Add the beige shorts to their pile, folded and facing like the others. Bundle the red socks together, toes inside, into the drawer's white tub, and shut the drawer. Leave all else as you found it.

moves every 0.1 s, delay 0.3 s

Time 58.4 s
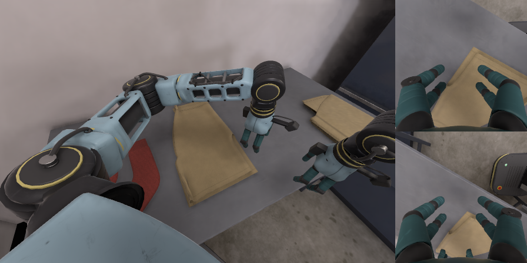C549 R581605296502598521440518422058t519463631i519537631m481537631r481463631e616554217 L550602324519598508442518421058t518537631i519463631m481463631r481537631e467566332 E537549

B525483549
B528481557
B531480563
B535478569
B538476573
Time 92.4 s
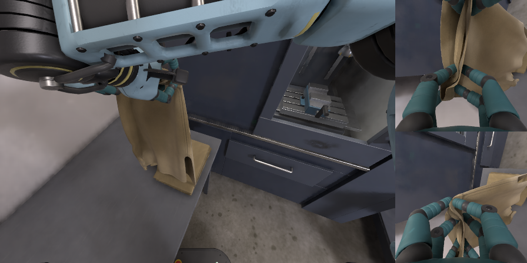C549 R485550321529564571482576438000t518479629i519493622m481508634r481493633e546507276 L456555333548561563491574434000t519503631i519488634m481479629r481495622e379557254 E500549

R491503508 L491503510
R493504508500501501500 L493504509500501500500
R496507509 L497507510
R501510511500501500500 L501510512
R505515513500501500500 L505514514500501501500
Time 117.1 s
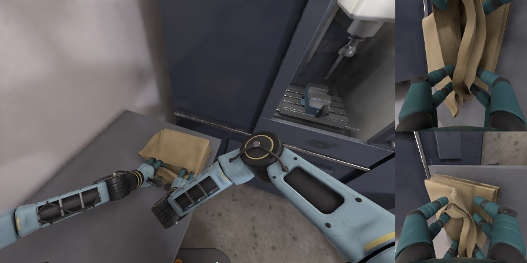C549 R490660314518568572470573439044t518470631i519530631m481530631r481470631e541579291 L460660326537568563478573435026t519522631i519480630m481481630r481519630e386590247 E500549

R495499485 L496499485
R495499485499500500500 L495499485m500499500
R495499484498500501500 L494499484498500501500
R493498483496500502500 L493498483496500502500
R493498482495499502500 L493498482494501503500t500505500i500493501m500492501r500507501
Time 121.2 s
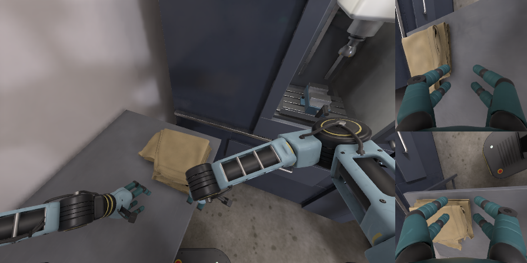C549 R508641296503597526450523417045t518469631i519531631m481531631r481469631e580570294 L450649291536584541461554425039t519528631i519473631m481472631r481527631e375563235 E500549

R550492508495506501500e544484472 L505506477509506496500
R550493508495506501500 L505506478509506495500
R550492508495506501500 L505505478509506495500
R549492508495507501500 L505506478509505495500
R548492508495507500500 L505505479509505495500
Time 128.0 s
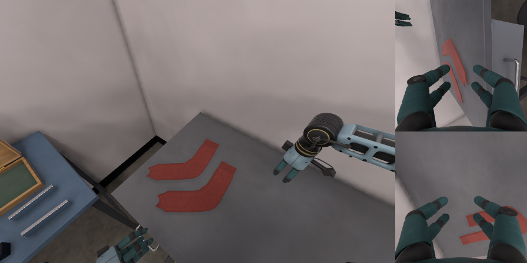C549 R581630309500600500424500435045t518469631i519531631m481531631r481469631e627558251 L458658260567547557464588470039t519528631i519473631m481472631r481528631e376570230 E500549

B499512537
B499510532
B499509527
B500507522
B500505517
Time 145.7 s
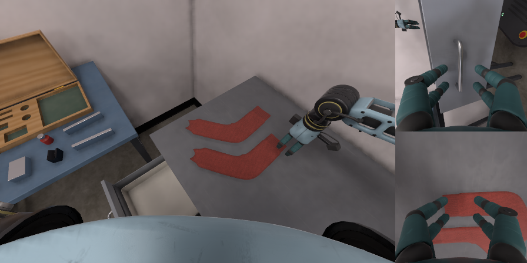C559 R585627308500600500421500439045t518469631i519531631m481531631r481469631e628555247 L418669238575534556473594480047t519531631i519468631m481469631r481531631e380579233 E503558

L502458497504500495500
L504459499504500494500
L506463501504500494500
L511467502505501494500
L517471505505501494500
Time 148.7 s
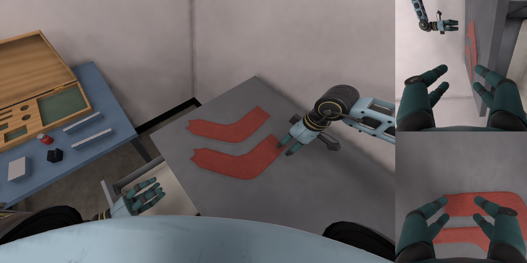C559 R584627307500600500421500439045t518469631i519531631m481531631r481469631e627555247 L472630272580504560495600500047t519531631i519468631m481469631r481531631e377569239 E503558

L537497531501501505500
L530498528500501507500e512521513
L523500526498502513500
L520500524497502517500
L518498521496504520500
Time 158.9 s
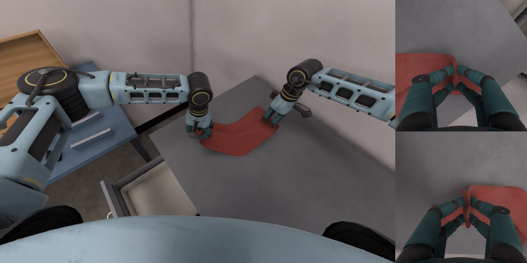C559 R577630338499600499425499434000t518501629i519517629m481519630r481503629e614557272 L502630323500600500403500523000t519499629i519483629m481482630r481498630e430561301 E503558

R495500521 L495500519
R496501518 L496501516
R496505515 L497505513501499500500
R497510513 L497510512
R497515511 L497515510
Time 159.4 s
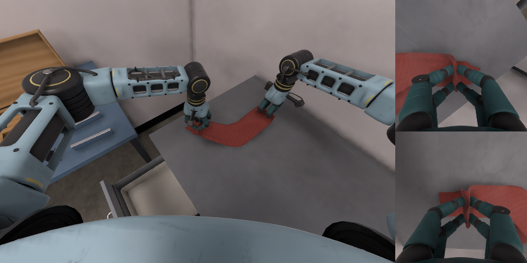C559 R575630349500600499425499434000t518501629i519517629m481519630r481503629e606558280 L500630333500600499403500522000t519499629i519483629m481482630r481498630e431561301 E503558

R498517509 L497518509
R498518508501499500500 L498519507
R498516506 L498516505
L498510502
hold
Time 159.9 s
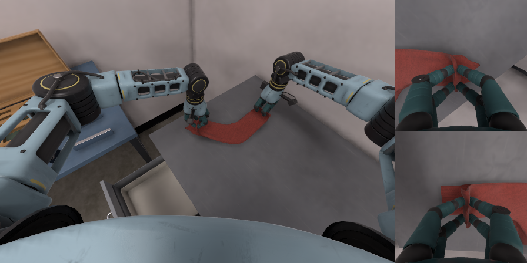C559 R574636355500600499425500434000t518501629i519517629m481519630r481503629e600561284 L499636338500600500402500522000t519499629i519483629m481482630r481498630e434564301 E503558

R499500499
hold
hold
R499502500i500464478 L499502500
R499505501 L499505501
R499507501 L499508502
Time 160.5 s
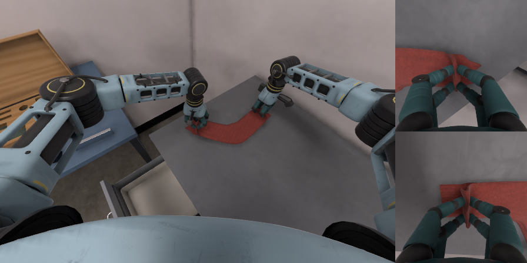C559 R574639356500600500426500433000t518501629i519517629m481519630r481503629e597563286 L499639339500600500402500522000t519499629i519483629m481482630r481498630e435566301 E503558

R499508502 L499509502
R499508502 L499508502
R499507501 L499507501
R499504500
L499502499
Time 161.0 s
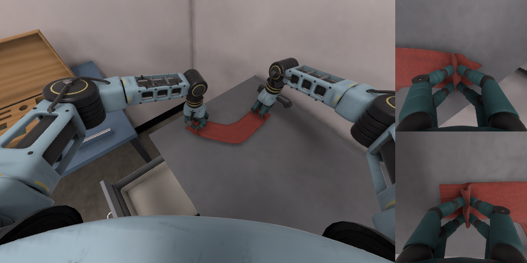C559 R574642357500600500426500433000t518501629i519517629m481519630r481503629e596565286 L499642340500600500402500522000t519499629i519483629m481482630r481498630e436567301 E503558

R499500499
hold
hold
R500499499t500518487i500468481m500465480r500528475 L499499500t500482486i500533481m500535480r500469473
R500499500t500498498i500485494m500483493r500506493 L498499500t500501497i500515494m500517493r500493492
R501499500t500475503i500508501m500506501r500475502 Lt500524502i500492501m500493501r500524501e502497501
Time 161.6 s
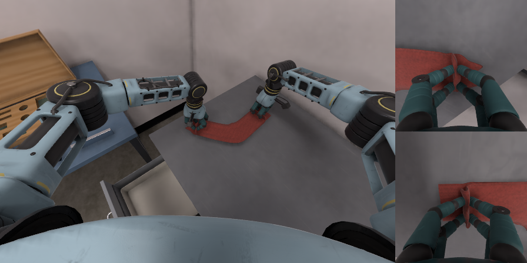C559 R573644358500600500426500433000t518501629i519517629m481519630r481503629e594566287 L499644341500600500402500522000t519499629i519483629m481482630r481498630e436568301 E503558

R501499500t500470503i500518502m500516502r500465502 L497500499t500530502i500482502m500484501r500535501
R501499500t500467501i500523502m500520502r500463501 L497500499t500532502i500477503m500478502r500537501
R501499500t500483500i500514501m500513501r500479500 L497500499t500516500i500486502m500486501r500521500
R501499500t500494500r500492500 L497499499m500494501r500508500
R501499500i500501500m500501500 L497499500i500499500m500499500
R501499500r500501500 L497499500t500499500r500499500
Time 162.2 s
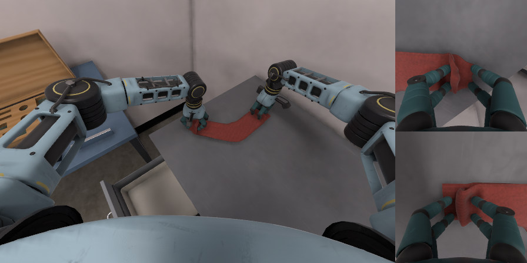C559 R574644358500600500426500433041t518472631i519529631m481529631r481473631e594566287 L498644341500600500402500522041t519529631i519471631m481471631r481527631e436567301 E503558

R501499500r500501500 L497500500
R501499500 L497500499
R501499500 L497500499
R501499500 L497499499
R501499500 L497499499
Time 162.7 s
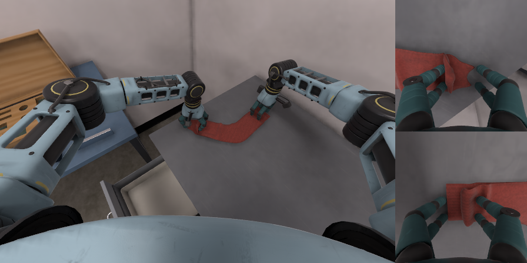C559 R575644359500600500426500433052t518466631i519534631m481534631r481465631e593566287 L497644341500600500402500522052t519534631i519466631m481466631r481535631e435567301 E503558

R501499500 L497499500
R501499500 L497500500
R501499500 L497500500
R501498501 L497499499
R501494501 L496494499
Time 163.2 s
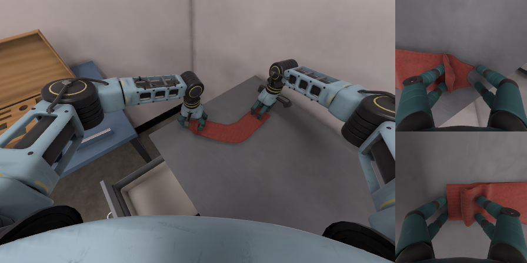C559 R576644360500600500426500433052t518466631i519534631m481534631r481466631e593566288 L496644341500600500402500522052t519534631i519466631m481466631r481534631e434567301 E503558

R501489501 L496489499
R501484500 L497484499
R501482500 L497483499
R501486499 L498487500
hold
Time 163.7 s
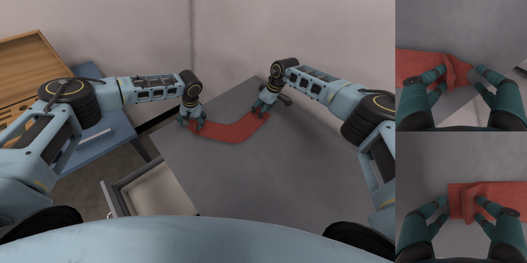C559 R576642360500600500426500433052t518466631i519534631m481534631r481466631e592566288 L495642341500600500402500522052t519534631i519466631m481466631r481534631e433566300 E503558

hold
hold
hold
L503502498500500499500
L506504499499501497500
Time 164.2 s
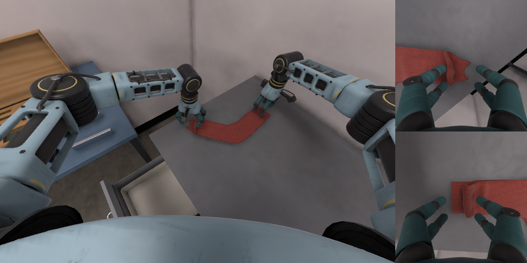C559 R577638361500600500426500433052t518466631i519534631m481534631r481466631e594563288 L494638342500600500402500522052t519534631i519466631m481466631r481534631e432564301 E503558

L507507499499502496500
L505509499499502496500
L503511499
R499499499 L501512499
L500512499
L499511499
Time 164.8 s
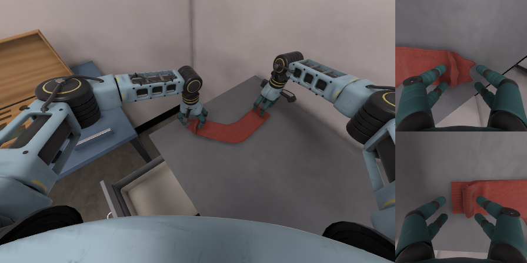C559 R577638361500600500426500433052t518466631i519534631m481534631r481466631e594563288 L497641342504600499403504523052t519534631i519466631m481466631r481534631e433567300 E503558

L499507499
hold
hold
hold
L500503498t500495500i500505500m500505500r500495500
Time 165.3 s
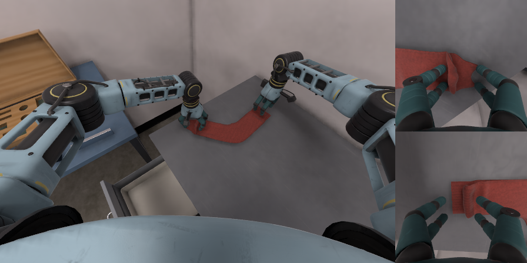C559 R577638361500600500426500433052t518466631i519534631m481534631r481466631e593563288 L497645342505600499403505524051t519534631i519466631m481466631r481534631e434569300 E503558

L501503498
Lr500495500
L501503498t500496500i500505500m500505500r500495500
L501503498t500496500i500505500m500505500r500495500
L501503498t500496500i500505500r500495500
L501503499t500496501i500505500m500505500r500495500
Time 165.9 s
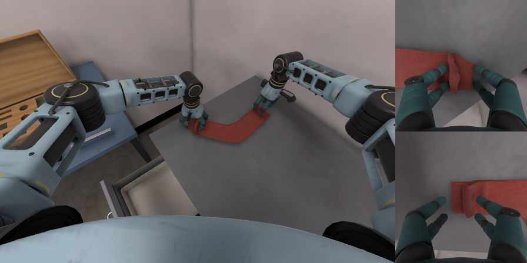C559 R577638361500600500426500433052t518466631i519534631m481534631r481466631e593564288 L498645342505600499403505524045t519530631i519469631m481469631r481531631e435569300 E503558

L501503499t500496501i500505500m500505500r500495500
L501503498t500496500i500505500r500495500
L501503498t500495500i500505500m500505500r500495500
L501503498t500495500i500505500m500505500r500495500
L501503498t500496500i500505500r500495500
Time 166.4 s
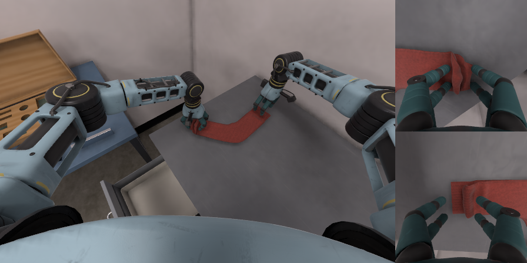C559 R577638361500600500426500433052t518466631i519534631m481534631r481466631e593564288 L499645342505600499403505524034t519525631i519474631m481474631r481524631e435569301 E503558

L501503498t500496500i500505500m500504500r500495500
L501503498t500496500i500505500m500504500r500495500
L501503498t500496500m500504500r500495500
Lt500496500i500499500m500504500r500495500
L500503499t500496500m500504500r500495500
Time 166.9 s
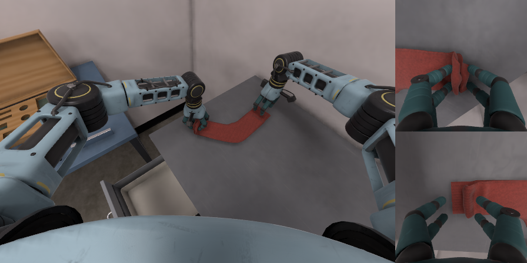C559 R577638361500600500426500433052t518466631i519534631m481534631r481466631e593564288 L500645341505600499403505524022t519518631i519479631m481479631r481517631e436569301 E503558

L501503499t500496500r500495500
L501503498t500496501i500498501m500499501r500495500
L501503498t500496501r500495500
Lt500496500r500495500
Lt500495500r500494500
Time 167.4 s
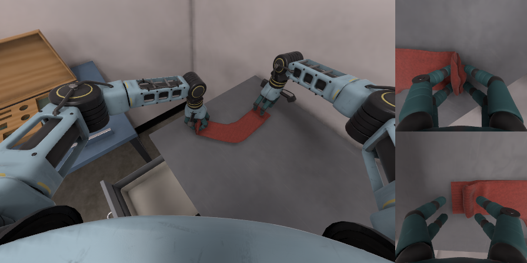C559 R577638361500600500426500433052t518466631i519534631m481534631r481466631e593564288 L501645341505600499403505524014t519512631i519482630m481484630r481511631e437569301 E503558

Lt500495500r500494500
Lt500495500r500494499
Lt500498499i500500501m500501500r500497498
Lt500489494i500517494m500518493r500481489
Lt500480487i500532484m500533483r500468477
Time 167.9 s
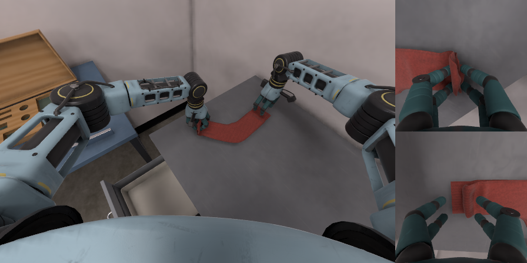C559 R577638361500600500426500433052t518466631i519534631m481534631r481466631e593564288 L502645341505600499403505524007t519505631i519482630m481484631r481506632e437569301 E503558

Lt500474482i500540474m500541473r500460466
Lt500475482i500538475
L499501499
L499496499
L500492499e502493502
L501487498
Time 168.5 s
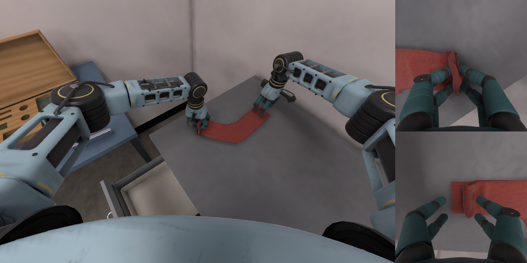C559 R577638361500600500426500433052t518466631i519534631m481534631r481466631e593564288 L502645341505600499403505524001t519502630i519485630m481486630r481503631e437569301 E503558

L502485498
L503484497
L504484497
L506484497
L507484498500500501500
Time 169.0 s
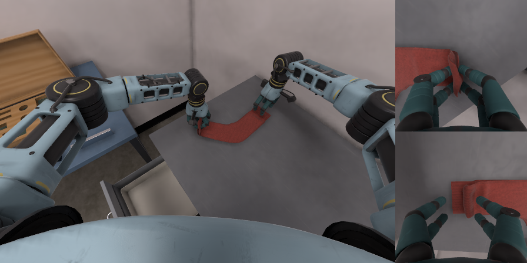C559 R577638361500600500426500433052t518466631i519534631m481534631r481466631e593563288 L502641340505600499403505524001t519502630i519485630m481486630r481503631e437567301 E503558

L510484497501500502500
L513484496501500503500
L515486495501500504500
L516489494501500504500
L518493494501500503500
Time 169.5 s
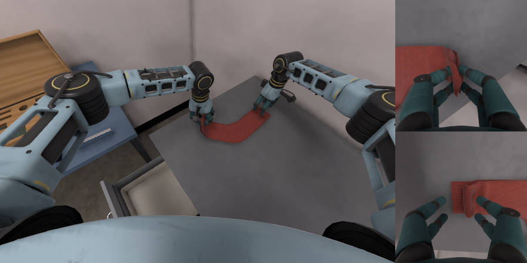C559 R577638361500600500426500433052t518466631i519534631m481534631r481466631e594563288 L506634340503600499403503524001t519502630i519485630m481486630r481503631e439564302 E503558

L519495494501500503500
L520496494501500503500
L520498494501500503500
L519500494501500503500
L518502494501500503500
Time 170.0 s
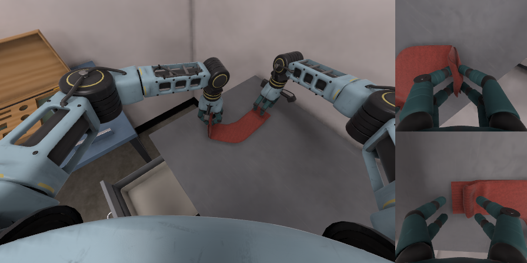C559 R577638361500600500426500433052t518466631i519534631m481534631r481466631e593563288 L514630338498600501403498524001t519502630i519485630m481486630r481503631e447562302 E503558

L517505494501500503500
L516508494501500503500
L515511494501500503500
L514512495502500502500
L512511496502500502500
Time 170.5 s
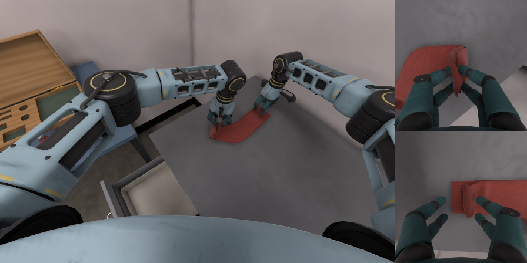C559 R577638361500600500426500433052t518466631i519534631m481534631r481466631e593563288 L523632336492600501403492524001t519502630i519485630m481486630r481503631e460563300 E503558

L510511496501500502500
L509511496501500502500
L508511496
L506511497501500501500
L504509497501500501500
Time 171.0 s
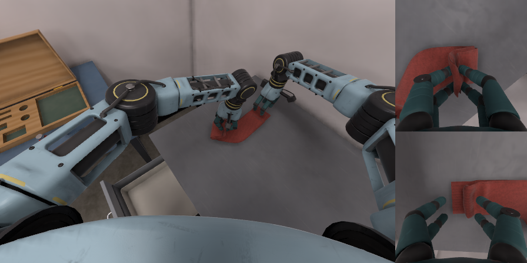C559 R577638361500600500426500433052t518466631i519534631m481534631r481466631e593563288 L528636334488599502404488524001t519502630i519485630m481486630r481503631e468565297 E503558

L502505498
hold
hold
hold
hold
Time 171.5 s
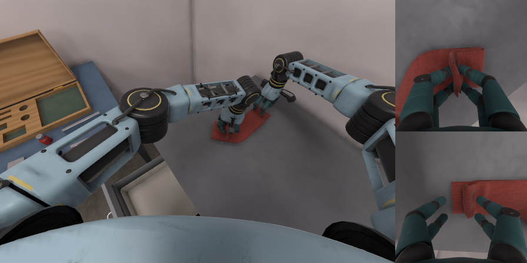C559 R577638361500600500426500433052t518466631i519534631m481534631r481466631e593563288 L531641334487599503404486523001t519502630i519485630m481486630r481503631e474568293 E503558

hold
L498499498
hold
hold
hold
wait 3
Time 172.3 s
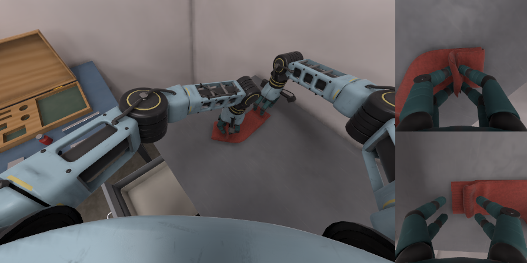C559 R577638361500600500426500433052t518466631i519534631m481534631r481466631e593563288 L531641333487599504404486523001t519502630i519485630m481486630r481503631e474568293 E503558

Lt500477484i500535478m500536476r500463469
L500499498t500494494i500520490m500521489r500481486
L501499498500500499500t500518501i500496500m500495500r500513499
L501499498t500528501i500482502m500481501r500529500
L501499498499500498500t500530501i500478502m500478501r500531499
L501499498t500518500i500483502r500523500
Lt500506500i500493500m500493500r500509499
L501500498500500499500m500499500r500501500
L501500498t500499500
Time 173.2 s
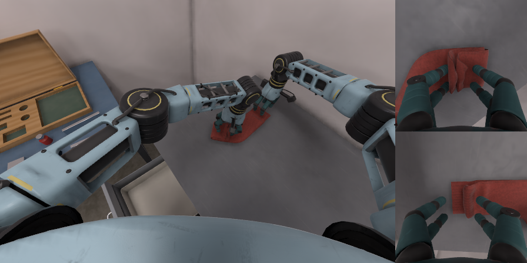C559 R577638361500600500426500433052t518466631i519534631m481534631r481466631e593563288 L532640333488599503404488523044t519531631i519470631m481470631r481530631e474568293 E503558

L501499498500500498500
L501499498
hold
L501499498500500499500
L501498498500500498500
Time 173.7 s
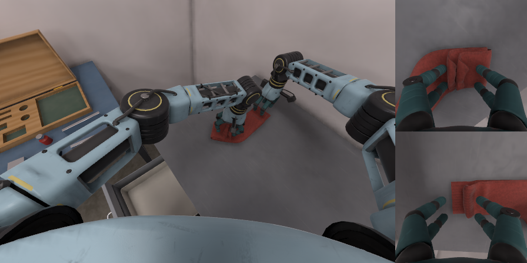C559 R577638361500600500426500433052t518466631i519534631m481534631r481466631e593563288 L533641333490599502403490524050t519533631i519466631m481467631r481534631e474568293 E503558

L503494497
L503489497499500497500i500501500e499492503
L502483498499500496500e495489506
L499480499499500495500e488489509
L495479499499500495500
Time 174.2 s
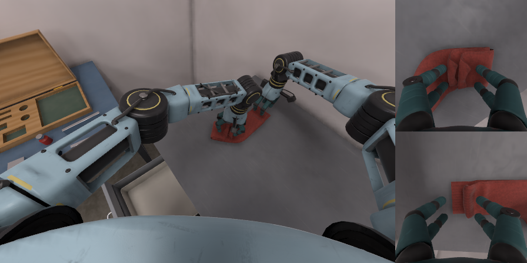C559 R577638361500600500426500433052t518466631i519534631m481534631r481466631e593563288 L535639332492600502403492524050t519533631i519466631m481467631r481534631e474567293 E503558

L491481500498500495500
L487487501
L484494503499500498500
L481499504
L479500504
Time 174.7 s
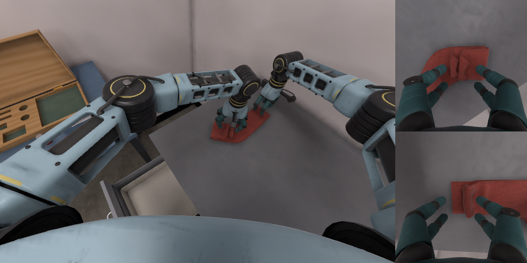C559 R577638361500600500426500433052t518466631i519534631m481534631r481466631e593563288 L533631333499600501403499524050t519533631i519467631m481467631r481534631e468563297 E503558

L478500504
L479500503
L485500502
hold
hold
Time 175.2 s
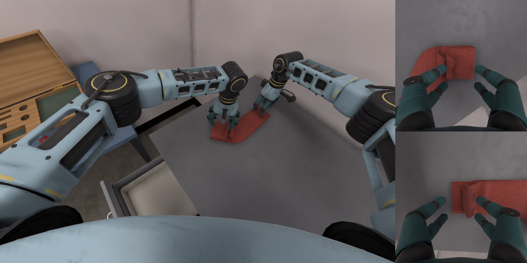C559 R577638361500600500426500433052t518466631i519534631m481534631r481466631e593563288 L525631335500600500403500524050t519533631i519467631m481467631r481534631e458563300 E503558

hold
hold
hold
R495495496500503500500t500505499i500495500m500495500r500505500 L489497499
R491491492500506500500e503493501 L479494500
R487488490500508500500t500505500m500495500r500505500 L470491501
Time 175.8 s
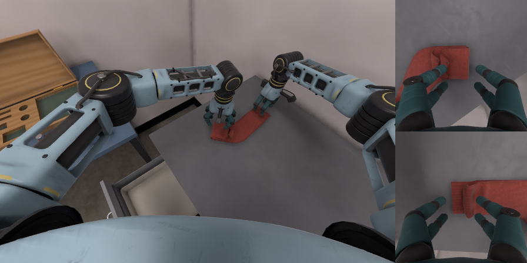C559 R577638361500600500426500433052t518466631i519534631m481534631r481466631e593563288 L523631335500600500403500524050t519533631i519467631m481467631r481534631e455563301 E503558

R485487489500509500500t500504500i500496500m500495500r500505500 L466490501
R484488488499510500500t500504500i500496500m500495500r500505500 L464490501
R483488488499511500500t500504500i500496500 L464490502
R481489487500512500500i500495500m500494499r500505499 L464490501e468492499
R480490487500512500500t500511497i500483495m500482495r500518495 L464490501
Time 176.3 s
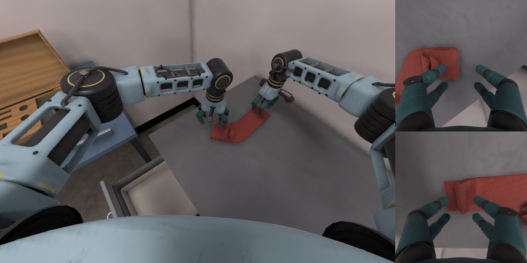C559 R573635358500600500420500440042t518472631i519529631m481529631r481471631e596561287 L514629336500600500403500524050t519533631i519467631m481467631r481534631e446561302 E503558

R478491486500512500500t500503499i500495499m500494499r500506499 L464491499
R477492486499513500500t500498501i500503501m500504501r500497501 L466491498
R476494486500513500500 L468493497
R475496486500514500500 L471494496
R474498486500514499500 L473495495
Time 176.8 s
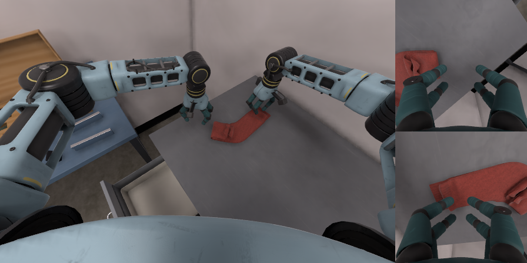C559 R565630353500600500411500455020t518481629i519517629m481515629r481484629e598558286 L499625337500600501403500524050t519533631i519467631m481467631r481534631e431558301 E503558

R472500486500514498500 L475495494
R471501486500514497500 L477496494
R471502486500514496500 L478496494
R471503486500515496500 L479497493e483495493
R471504486500514497500 L480497493
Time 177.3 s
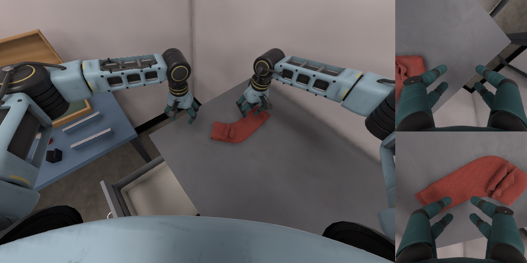C559 R554629347502600500403502475033t518476631i519524631m481524631r481476631e597557286 L486622335500600500403500524050t519533631i519467631m481467631r481534631e419557298 E503558

R470505487500514497500 L482497494
R471506487500513497500 L484497494
R472507488500513497500 L487498494
R472508488500512497500 L488498495
R473508489500511498500 L490499495
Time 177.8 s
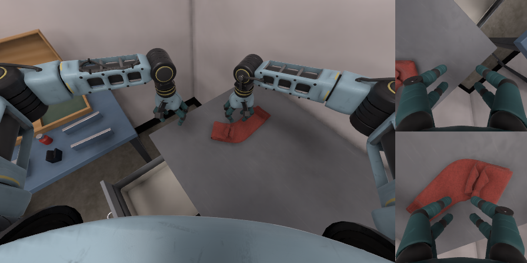C559 R541630342507600500400507497033t518476631i519524631m481524631r481476631e591558290 L477621333500600500403500524050t519533631i519467631m481467631r481534631e411555295 E503558

R475508490500510498500 L492499495
R477509491500510498500 L494499495
R479509491500509498500 L496499495
R486506493
hold
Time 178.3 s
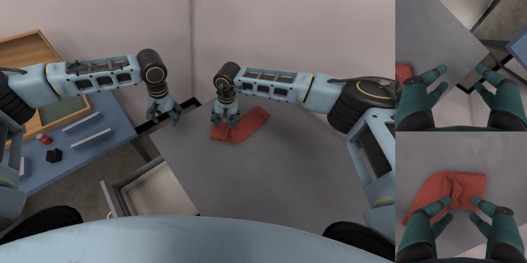C559 R529634337512599498402512515033t518476631i519525631m481524631r481476631e582560293 L472620331500600500403500524050t519533631i519467631m481467631r481534631e406555292 E503558

hold
hold
hold
hold
hold
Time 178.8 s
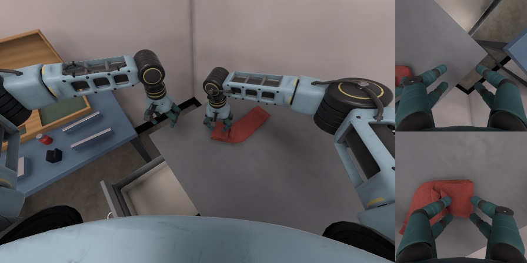C559 R524637335513599496404514523033t518476631i519525631m481524631r481476631e577562295 L471620330500600500403500524050t519533631i519467631m481467631r481534631e405555291 E503558

R501500499 L501500499
hold
hold
R501499499 L501499499
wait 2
R499504499
R498510499
R498515499
R499516499
R500516499
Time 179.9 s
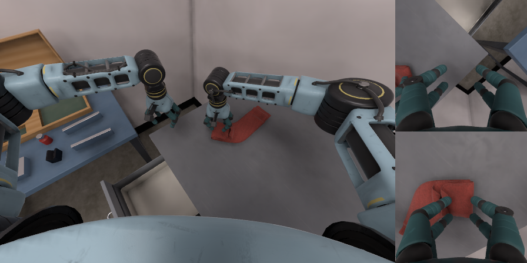C559 R524637335513599496404514523033t518476631i519525631m481524631r481476631e577562295 L471620330500600500403500524050t519533631i519467631m481467631r481534631e405555292 E503558

R501514499
R502509499
Rr500499500
L501500499500499500500
R501503499 L501500500
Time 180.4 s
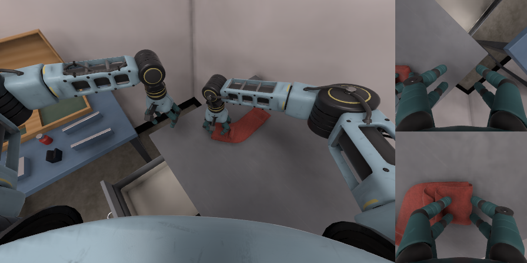C559 R523644335513599496404514523033t518476631i519525631m481524631r481476631e575566294 L471620330500600500403500524050t519533631i519467631m481467631r481534631e406555292 E503558

hold
Rt500505500i500495500m500496500r500504500
R502503499
R503503499m500495500
Rt500499500i500495500m500495500r500504500
